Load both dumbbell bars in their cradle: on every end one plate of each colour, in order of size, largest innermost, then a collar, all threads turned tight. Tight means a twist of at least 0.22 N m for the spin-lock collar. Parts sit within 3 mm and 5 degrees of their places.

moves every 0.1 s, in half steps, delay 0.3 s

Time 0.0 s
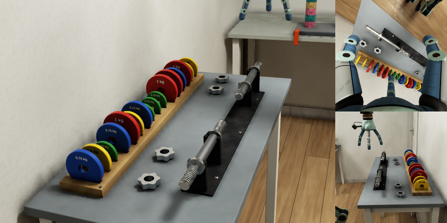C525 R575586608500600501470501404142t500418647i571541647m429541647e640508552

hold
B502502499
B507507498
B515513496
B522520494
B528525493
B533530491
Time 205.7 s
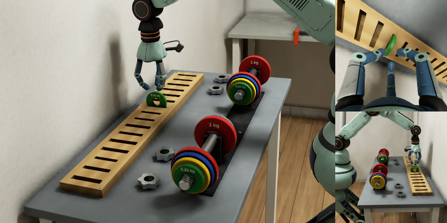C525 R482637589500600500462500407031t500476647i520511646m479512646e549534551

Rt500505500i496498500m504498500
Rt500505500i496498500m504498500
Rt500501500i496497500m504497500
Ri500499500m504497500
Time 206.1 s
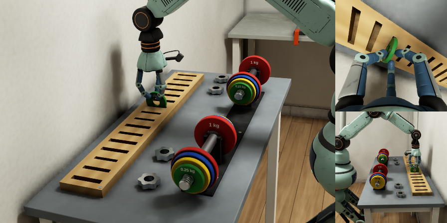C525 R482643589500600500462500407019t500483647i515509647m484509646e547536552

Ri501500500m504497500
Rt500500499m505497499
Rm505496499
Rm505496499
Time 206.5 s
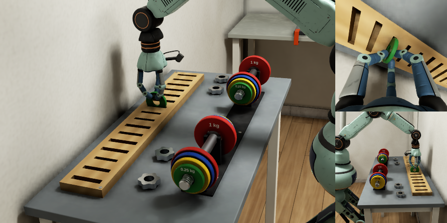C525 R482643589500600500462500407014t500484647i513508647m488507647e547536552

Rt500513494i486492492m512492492
Rt500524487i474485481m523486481
Rt500531480i469482473m529481471
Rt500529481m526481474
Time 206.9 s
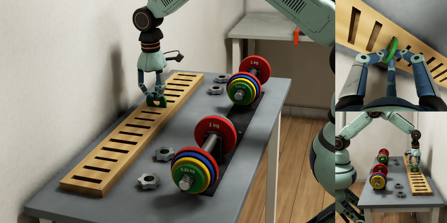C525 R482643589500600500462500407012t500482647i513508647m493505647e547536552

Ri473483476
Rm525480475
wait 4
R500498497
hold
Rm525479475
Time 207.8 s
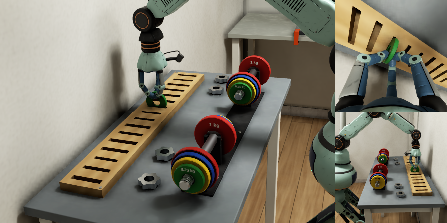C525 R482643589500600500462500407003t500486646i506505643m496505644e547536552

hold
hold
R500470500
R504446502t501528482m524478475
R518444513
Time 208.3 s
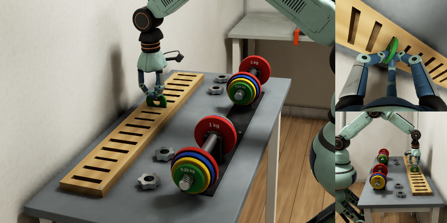C525 R482643589500600500462501407003t500485646i506505643m496505644e547536552

R536458526t501528482m528481473
R549468536t501528482
R552478539t501528482
R556482541t501528482
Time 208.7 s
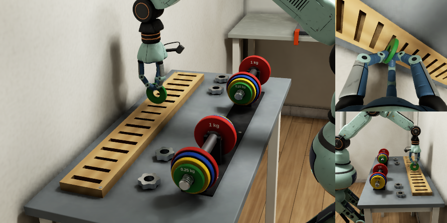C525 R484634591500600500462500407003t500485646i506505643m496505645e552531551

R560484542t501528482
R557486542t501528482
R553488541t501528482
R553488541500500500500t501528482
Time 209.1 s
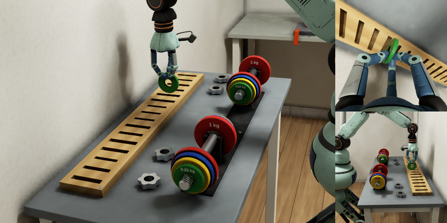C525 R496629599500600500462500407003t500486646i506505643m496505645e559526553

R557490542t501528482
R563488545t501528482
R563488545t501528482
R560490542t501528482
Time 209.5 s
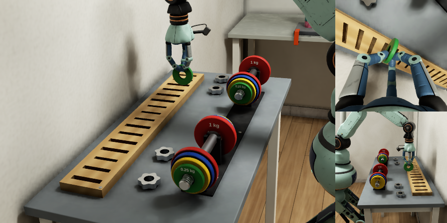C525 R508627609500600500462500407003t500486646i506505643m496505645e565523556

R557492539t501528482
R560492542t501528482
R564492547t501528482
R564492547t501528482
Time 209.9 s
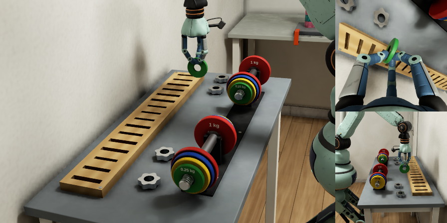C525 R522625618500600500462500407003t500486646i506505643m496505644e571521559

R558492544t501528482
R557494542t501528482
R560494542t501528482
R563496542t501528482
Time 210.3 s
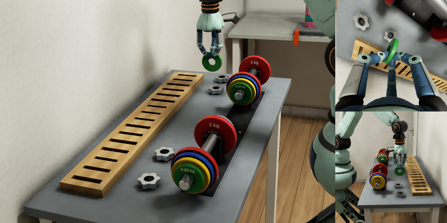C525 R535623628500600500462500407003t500486646i506505643m496505644e576520562

R564496544t501528482
R560498542t501528482
R556500538t501528482
R554500537t501528482
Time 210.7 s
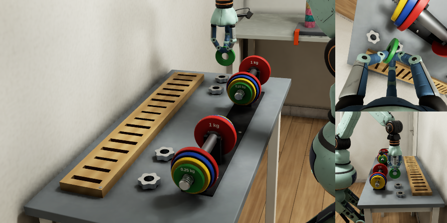C525 R548622638500600500462500407003t500486646i506505643m496505644e580521567

R553502535t501528482
R554504534t501528482
R552508531t501528482
R546514525t501528482
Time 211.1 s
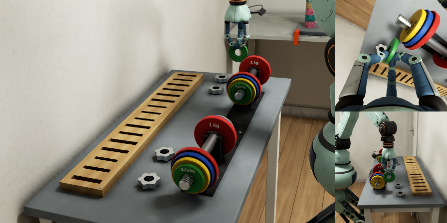C525 R561623646500600500462500407003t500486646i506505643m496505644e584523572

R536518515t501528482
R520512506t501528482
Rt501528482
R500498500t501528482
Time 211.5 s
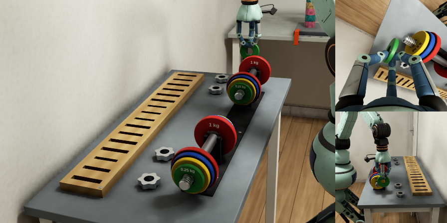C525 R571625652500600500462500407003t500486646i506505643m496505644e588525576

Rt501528482
R501500499t501528482
R509514486t501528482
R518526472t501528482
R522532465t501528482
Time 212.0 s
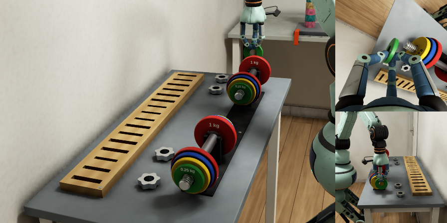C525 R573627653500600500462500407003t500486646i506505643m496505644e588525576

R519528465t501528482
R508518470t501528482
R498506477t501528482
R493500481t501528482
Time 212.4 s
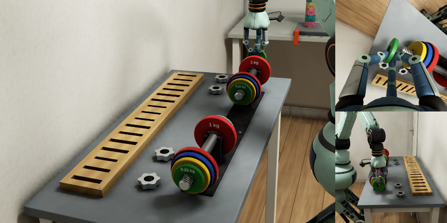C525 R577632647500600500462500407003t500486646i506505643m496505644e589523574

R492498483t501528482
R493498481t501528482
R492498480t501528482
R496498487499500501500t501528482
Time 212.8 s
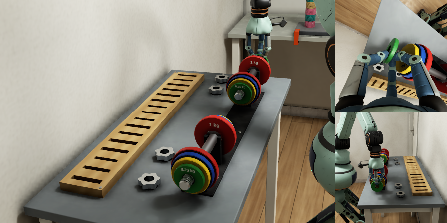C525 R576634642500600500462500407003t500486646i506505643m496505644e589521571

R499498496t501528482
Rt501528482
Rm528481472
Rt501528482
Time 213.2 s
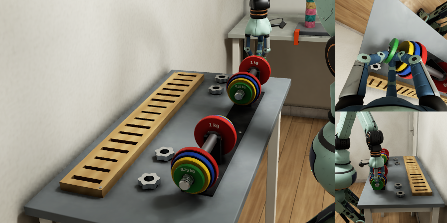C525 R575634639500600500462500407003t500486646i506505643m496505644e588520570

Rt501528482
Rt500515492i486491490m516489488
Rt500499500i499500500m501500500
Rt500498500i502501500m498501500
Rt500497500i503502500m497502500
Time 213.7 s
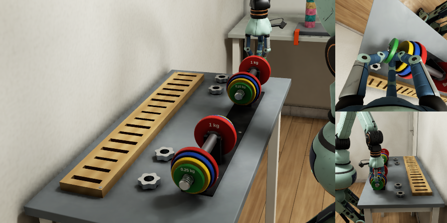C525 R575634639500600499462499407003t500485646i506505643m496505645e588520570

Rt500498499
hold
Rm499501500
Ri502502500
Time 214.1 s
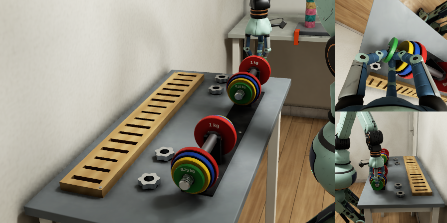C525 R575634639500600499462499407010t500481646i508506643m493506645e588520570

R500488500t500489501i515509502m482510501
R500464503t500485501i523513503m474514501
R507458519t500490500i521512502m476512500
R522478546t500496500i509505502m490504501
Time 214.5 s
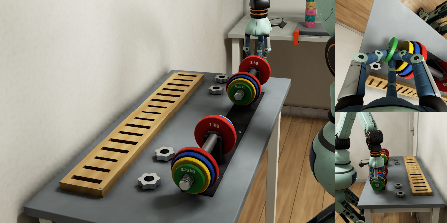C525 R575633639500600499462499407017t500478646i512508643m489508645e588520570

R526510556i501500501m500499501
R517542544
R508556520
R500558497
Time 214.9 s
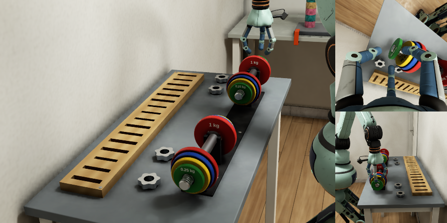C525 R579629647500600499462499407053t500467647i530518647m469518646e590522573

R493544481
R488520473
R487504466
R487500466
